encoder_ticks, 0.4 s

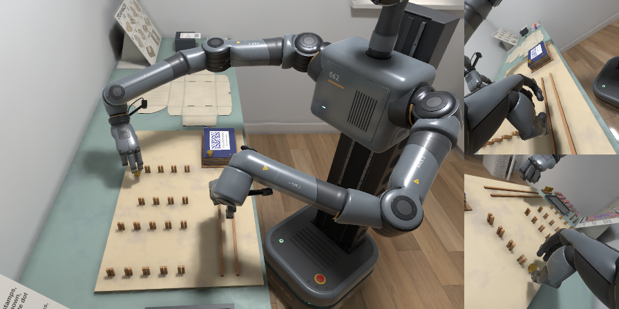R joints 72 57 -76 43 134 -75 -84, 659 -371 64, 0 1 -100, 25 97 1, 31, tips 17 23 123, 26 71 125, 6 70 124, -13 40 66. L joints 60 32 -52 87 97 -78 -53, 537 -37 79, -2 0 -100, 36 93 -1, 12, tips 17 -26 107, 26 -67 109, 6 -44 74, -13 -40 67. Torso joints 557. Base. Camera 924 459 814, -48 -59 -65, -80 60 3
2864,2697,1181,2534,3577,1200,1088,31,17,23,123,26,71,125,6,70,124,-13,40,66,2733,2407,1459,3039,3148,1162,1443,12,17,-26,107,26,-67,109,6,-44,74,-13,-40,67,557,0,0,2048

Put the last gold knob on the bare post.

2852,2686,1185,2523,3570,1210,1079,31,17,23,123,25,70,125,6,71,124,-13,40,66,2733,2407,1459,3037,3148,1161,1442,12,17,-26,107,25,-67,109,6,-44,75,-13,-40,66,557,0,0,2048
